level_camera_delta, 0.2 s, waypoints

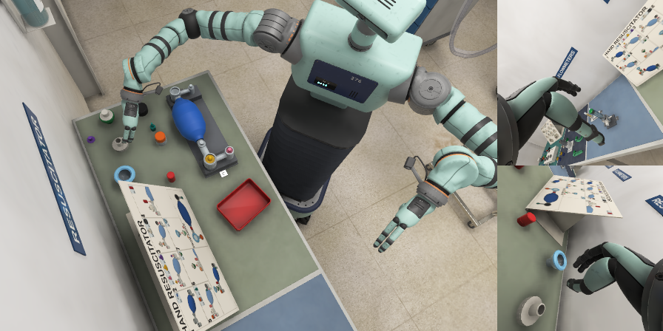R -289 1020 515, -35 91 -23, 8 -21 -97, 22, tips 13 22 104, 20 57 105, 6 57 105. L 386 791 172, -18 91 -38, 68 39 62, 81, tips 13 10 103, 20 -89 104, 6 -89 105. Base. Camera 1156, 8 92 38, 100 -8 0

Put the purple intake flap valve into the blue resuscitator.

R448520521504505503501t500499501i500500500m500500500 L500500500500500500500t500500500i500500500 B500500500
